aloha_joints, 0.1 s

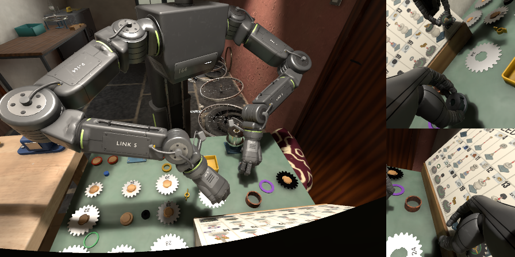R joints 65 65 -90 120 44 -43 59, 470 -186 932, -5 20 -98, 97 26 0, 10, tips 13 23 105, 13 55 105, 5 37 62, -9 34 55, -18 33 50. L joints 62 31 -99 110 29 -51 52, 429 -10 861, 1 0 -100, -70 71 0, 29, tips 13 -18 104, 20 -58 105, 5 -60 106, -9 -34 48, -18 -35 43. Torso joints 790. Base. Camera 637 -395 1404, -60 44 -66, 59 80 0
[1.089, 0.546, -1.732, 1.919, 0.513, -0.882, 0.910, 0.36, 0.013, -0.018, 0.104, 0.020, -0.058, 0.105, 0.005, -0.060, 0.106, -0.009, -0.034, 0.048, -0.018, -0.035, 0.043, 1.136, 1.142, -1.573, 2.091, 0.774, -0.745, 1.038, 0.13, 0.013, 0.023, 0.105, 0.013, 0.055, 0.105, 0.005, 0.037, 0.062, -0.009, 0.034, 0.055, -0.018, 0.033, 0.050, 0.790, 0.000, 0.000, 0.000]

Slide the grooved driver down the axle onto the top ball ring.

[1.203, 0.616, -1.797, 2.000, 0.696, -0.770, 0.689, 0.17, 0.015, -0.033, 0.101, 0.019, -0.050, 0.103, 0.005, -0.051, 0.103, -0.009, -0.035, 0.047, -0.018, -0.035, 0.043, 1.136, 1.142, -1.573, 2.091, 0.773, -0.745, 1.038, 0.13, 0.013, 0.023, 0.105, 0.013, 0.056, 0.105, 0.005, 0.037, 0.062, -0.009, 0.034, 0.055, -0.017, 0.033, 0.049, 0.790, 0.000, 0.000, 0.000]
